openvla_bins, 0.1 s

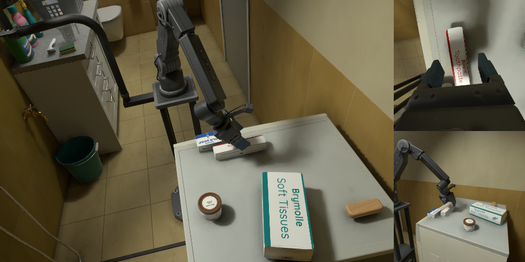R 148 20 974, 67 46 58, 18 66 -73, 72. Camera 1635, -14 -72 -68

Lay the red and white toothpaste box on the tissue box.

129 128 129 125 115 143 195
